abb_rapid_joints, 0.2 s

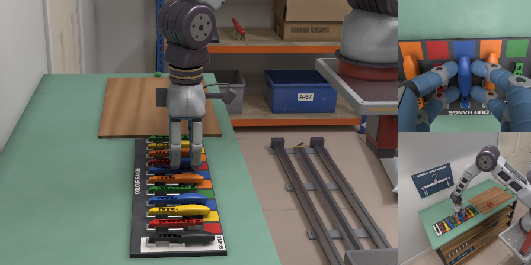R joints -35 44 103 0 32 -55, 731 320 44, 0 0 -100, 0 100 0, 14, tips 18 -15 146, 18 15 147, -18 15 146, -18 -14 146. Torso joints 434. Base. Camera 798 1325 511, -8 -92 -38, -100 8 2
MoveAbsJ [-34.9,44.0,103.5,0.2,32.3,-55.3], vmax, fine, tool0;
g_MoveTo 14.3;
Set_thumb [18.4,-14.8,146.4];
Set_index [18.4,15.4,146.6];
Set_middle [-18.4,14.7,146.1];
Set_ring [-18.4,-14.4,146.2];
Set_torso [433.6];
Set_base [0.0,0.0,0.0];

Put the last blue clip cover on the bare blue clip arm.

MoveAbsJ [-34.8,44.1,103.5,0.2,32.2,-55.3], vmax, fine, tool0;
g_MoveTo 0.4;
Set_thumb [18.4,-11.1,145.0];
Set_index [18.4,9.9,144.8];
Set_middle [-18.4,9.3,144.0];
Set_ring [-18.4,-9.0,144.0];
Set_base [0.0,0.1,0.0];
